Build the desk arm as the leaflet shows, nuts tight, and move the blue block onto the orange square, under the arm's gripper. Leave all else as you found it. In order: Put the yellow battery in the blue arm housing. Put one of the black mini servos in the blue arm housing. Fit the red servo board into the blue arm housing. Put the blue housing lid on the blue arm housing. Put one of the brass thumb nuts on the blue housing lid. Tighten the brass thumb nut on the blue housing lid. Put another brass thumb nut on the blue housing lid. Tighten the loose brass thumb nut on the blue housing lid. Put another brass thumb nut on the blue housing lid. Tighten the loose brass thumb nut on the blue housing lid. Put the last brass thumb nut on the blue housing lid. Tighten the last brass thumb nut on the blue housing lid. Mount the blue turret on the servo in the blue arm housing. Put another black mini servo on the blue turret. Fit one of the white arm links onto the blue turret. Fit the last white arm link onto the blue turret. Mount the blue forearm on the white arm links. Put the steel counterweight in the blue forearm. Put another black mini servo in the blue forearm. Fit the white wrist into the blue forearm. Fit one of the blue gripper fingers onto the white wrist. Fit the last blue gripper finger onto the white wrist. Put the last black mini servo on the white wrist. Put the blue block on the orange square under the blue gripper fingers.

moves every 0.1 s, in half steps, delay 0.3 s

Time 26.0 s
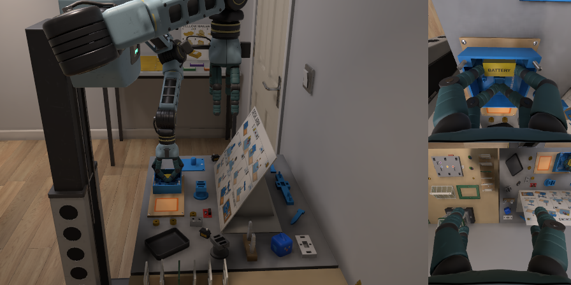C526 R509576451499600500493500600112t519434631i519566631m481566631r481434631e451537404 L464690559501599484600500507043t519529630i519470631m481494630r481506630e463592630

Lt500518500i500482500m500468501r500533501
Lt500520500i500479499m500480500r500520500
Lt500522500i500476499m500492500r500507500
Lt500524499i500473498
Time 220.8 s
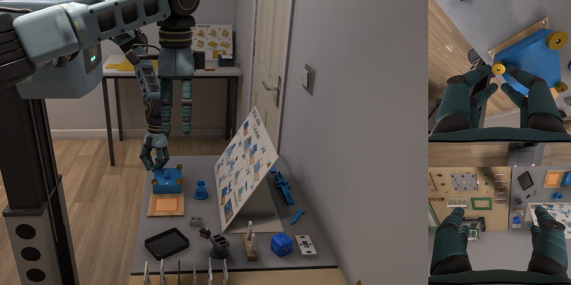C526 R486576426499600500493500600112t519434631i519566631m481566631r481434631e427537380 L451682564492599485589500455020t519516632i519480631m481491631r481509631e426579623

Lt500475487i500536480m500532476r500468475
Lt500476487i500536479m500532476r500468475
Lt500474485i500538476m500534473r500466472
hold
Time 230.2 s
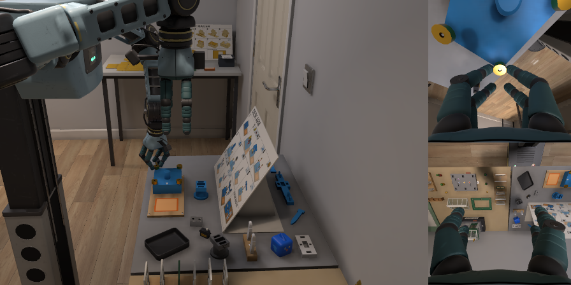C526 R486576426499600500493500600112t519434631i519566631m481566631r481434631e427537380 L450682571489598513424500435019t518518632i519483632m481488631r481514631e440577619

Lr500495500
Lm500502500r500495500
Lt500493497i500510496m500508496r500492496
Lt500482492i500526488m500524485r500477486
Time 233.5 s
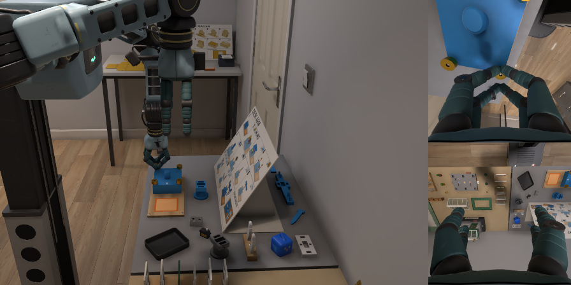C526 R486576426499600500493499600112t519434631i519566631m481566631r481434631e427537380 L453682569496599514404500472000t520507627i519495627m481496630r481506630e442576618

hold
Lt499485491i500525480m500536469r500466471
Lm500535469
Lt499486491i500524481r500467471
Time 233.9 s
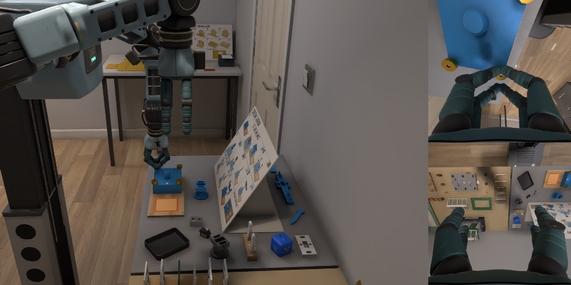C526 R486576426499600500493500600112t519434631i519566631m481566631r481434631e427537380 L453682569496599514404500472000t520506626i519496626m481496630r481506630e442576617

L498500502i500523481m500534470r500468472
Lm500534470
Lt500487491i500522481m500532470r500468472
Lr500468472
L496500504t500489492i500519483m500529472r500470474
L491502511502500500500t499498498i500508493m500516486r500484487
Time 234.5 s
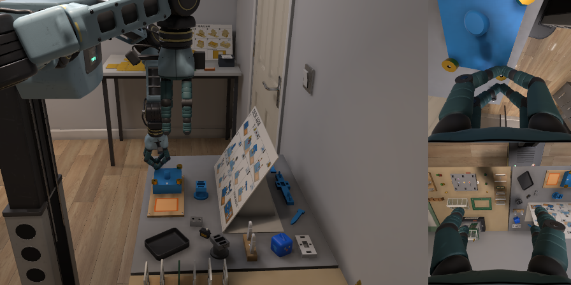C526 R486576426499600500493500600112t519434631i519566631m481566631r481434631e427537380 L453682569496599514404500472000t519507625i519497625m481497628r481506628e442577617

L489504517504500500500t499513504i500488503m500490499r500507499
Lt499521507i500476507m500475504r500522504
Lt499523507i500477507m500475505r500523505
Lt499521506i500485504m500483503r500516503
Lt500505501i500495501m500494501r500506501
Lt500497500m500501500r500499500
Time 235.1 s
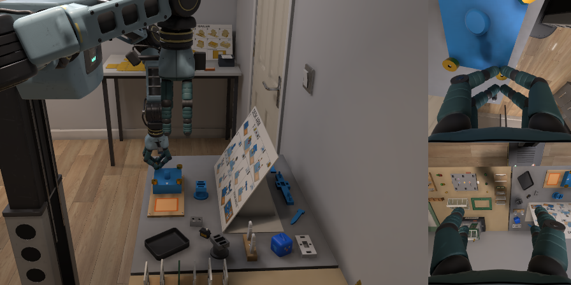C526 R486576425499600501494499600112t519434631i519566631m481566631r481434631e427537380 L452682570496599516404500472019t519518629i519483629m481484629r481517629e442576618

Lt500494499i500502500
Lm500502500r500497500
Lt500497500i500502500m500502500
Lt500498500i500502500m500502500r500498500
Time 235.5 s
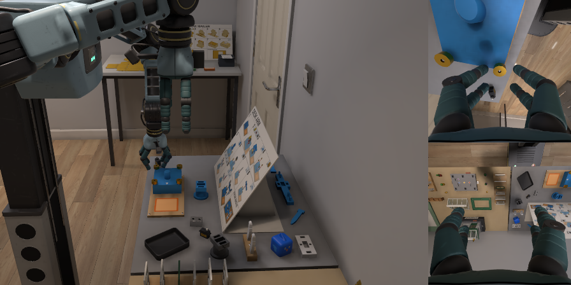C526 R486576427500600500493500600112t519434631i519566631m481566631r481434631e427537380 L452682572496599516404500472037t519528631i519474631m481474631r481526631e442576618

Lm500502500
Lt500499500r500499500
Lt500499500i500501500m500501500r500499500
L498500504500502500500t500499500m500501500
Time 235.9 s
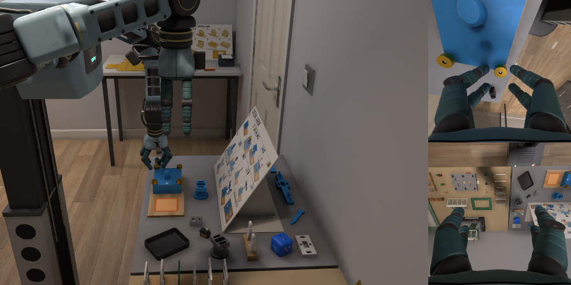C526 R486576426499600500493500600112t519434631i519566631m481566631r481434631e427537380 L452682571496599516404500472031t519524631i519476631m481476631r481524631e442576618

L495498508502506502500r500499500
L495498510t500499500i500501500m500501500r500499500
hold
hold
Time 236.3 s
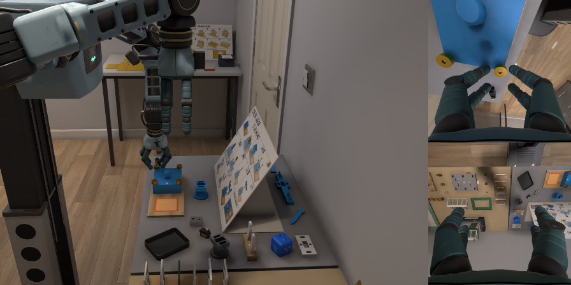C526 R486576426499600500493500600112t519434631i519566631m481566631r481434631e427537380 L452682571496599516404500472029t519523631i519477631m481477631r481523631e442576618

L498500502500502500500
hold
hold
hold
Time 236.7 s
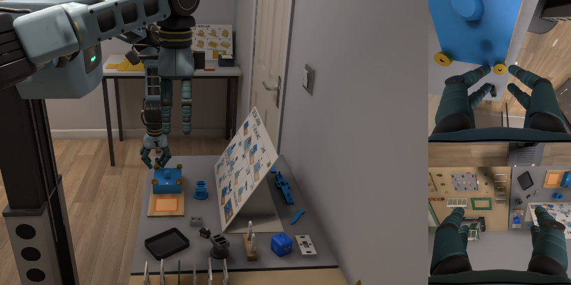C526 R486576426499600500493500600112t519434631i519566631m481566631r481434631e427537380 L451682573495598517403500474027t519522631i519478631m481478631r481522631e441576618

Lt500495500i500504500m500505500r500496500
hold
Lt500495500i500504500m500505500r500496500
Lt500495500i500504500m500505500r500496500
Lt501500500i500504500m500505500r500496500
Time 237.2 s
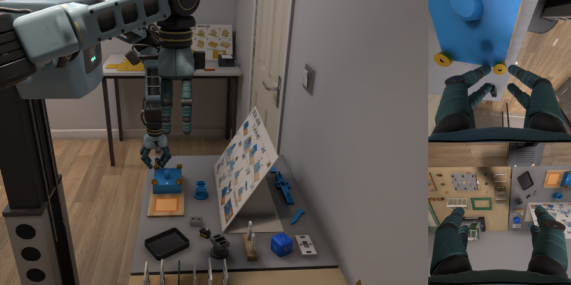C526 R486576426499600500493500600112t519434631i519566631m481566631r481434631e427537380 L451682572495598517403500475023t519519631i519480631m481480631r481521631e441576618

Lt500501500i500501500m500505500r500496500
Li500499500m500505500r500496500
Lm500505500r500496501
Lm500505500r500496500
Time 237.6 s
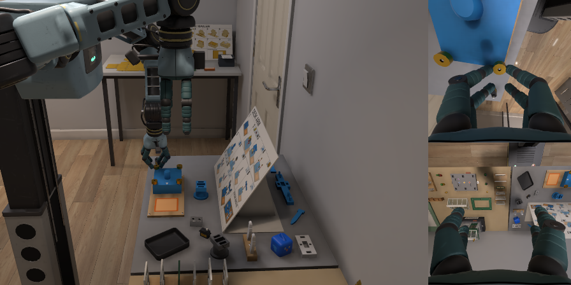C526 R486576426499600500493500600112t519434631i519566631m481566631r481434631e427537380 L451682572495598517403500475018t519517631i519483631m481486631r481516631e441576618

Lm500505500r500496500
Lm500505500r500495500
Lm500504500r500495500
Lr500495500
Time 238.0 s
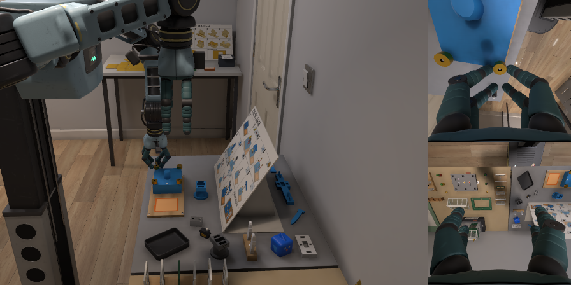C526 R486576426499600500493500600112t519434631i519566631m481566631r481434631e427537380 L451682572495598517403500475020t519518631i519482631m481491631r481512631e441576618

Lt500497499i500503499m500503499r500497499
Lt500486495i500520492m500519489r500481490
Lt500476488i500534481m500533476r500468477
Lt500472484i500539474m500538468r500463469
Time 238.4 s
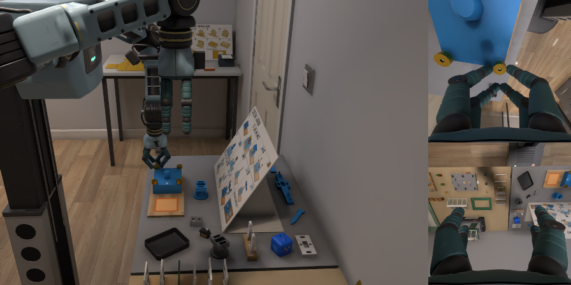C526 R486576426499600500493500600112t519434631i519566631m481566631r481434631e427537380 L451682572495598517403500475019t519518631i519482631m481494632r481508632e441576618

Lm500537469r500463470
hold
Lt500474486r500464471
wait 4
L500498502500504500500
L502498502500516500500
L504498502500530500500
L504498502500542500500
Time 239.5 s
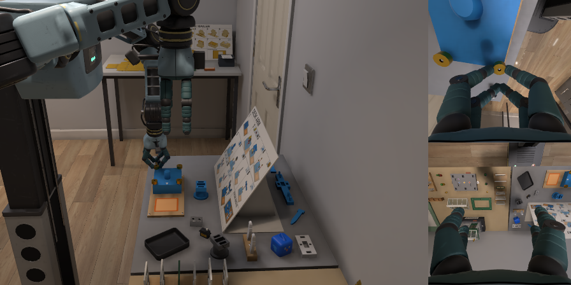C526 R486576426499600500493500600112t519434631i519566631m481566631r481434631e427537380 L451682573495598517403500475013t519514630i519485630m481496630r481506630e442576618

L506498500500542500500
L504498500500532500500
hold
hold
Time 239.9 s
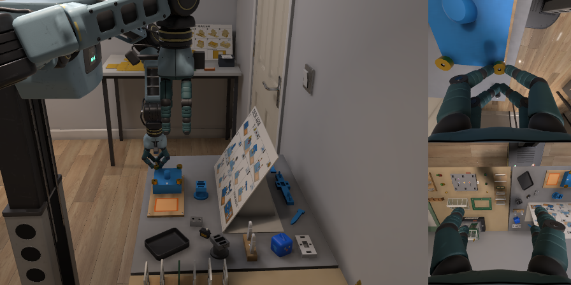C526 R486576426499600500493500600112t519434631i519566631m481566631r481434631e427537380 L452682573498598517400500490013t519514630i519485630m481496630r481506630e442576618

hold
hold
Lt499483492i500527485m500526482r500474483
Lt500496499i500507498m500507497r500493497
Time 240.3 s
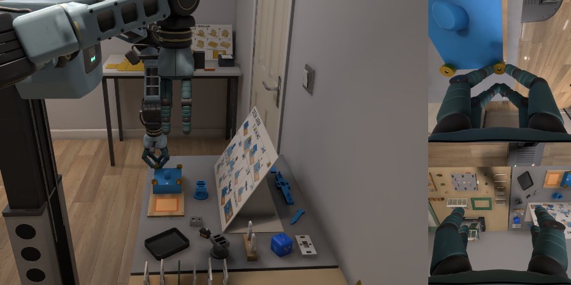C526 R486576426499600500493500600112t519434631i519566631m481566631r481434631e427537380 L452682573499598518400500500013t520514630i519485630m481496630r481506630e443575617

Lt500502500i500498500m500498500r500502500
Lt500503500i500496500m500496500r500503500
Lt499506500i500493500m500492500r500508500
Lt499509500i500490500m500484500r500514500
Lt498508500i500495500
Lt499502500i500499500m500489500
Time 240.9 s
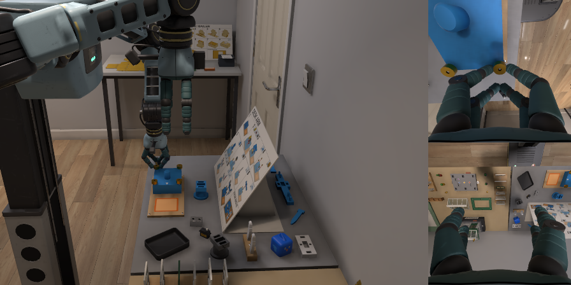C526 R486576426499600500493500600112t519434631i519566631m481566631r481434631e427537380 L453682573500598518400500501019t520518630i519482631m481494631r481508631e443575617

Lt499498500r500504500
Lr500502500
hold
hold
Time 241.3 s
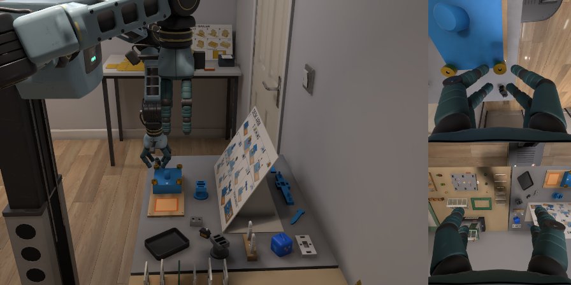C526 R486576426499600500493500600112t519434631i519566631m481566631r481434631e427537380 L453682573500598518400500501033t519525630i519476631m481479631r481521631e443575617

L510470493498500500500t500509500i500491500m500490500r500510500
L527442480496498500500t500513500i500487500m500486500r500514500
L563438452492498499500m500488500
L597454428488496499500
L624474410486496499500
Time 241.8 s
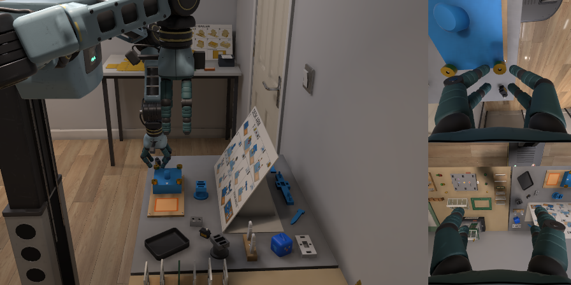C526 R486576426499600500493500600112t519434631i519566631m481566631r481434631e427537380 L453681573500598517400499501033t518525630i519475631m481476631r481524631e443575618

L637484401484496499500
L639492397484496499500
L637500399484496499500
L620524410484496497500
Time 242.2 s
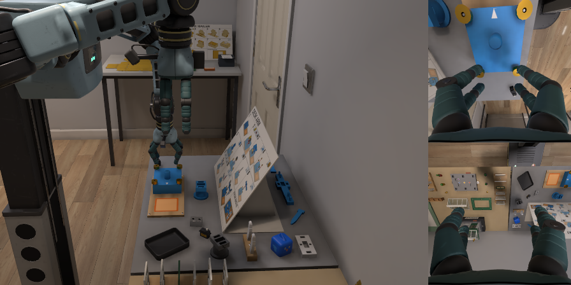C526 R486576426500600500493500600112t519434631i519566631m481566631r481434631e427537380 L468673562500599512400500499055t518536630i519464631m481464631r481536631e451573612

L597544424484496497500
L563544452
hold
L512512493
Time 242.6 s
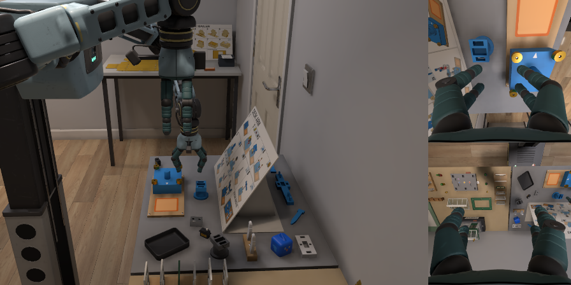C526 R486576426499600500493500600112t519434631i519566631m481566631r481434631e427537380 L489675546499600504400499497056t518536630i519464631m481464631r481536631e461577599

hold
hold
hold
hold
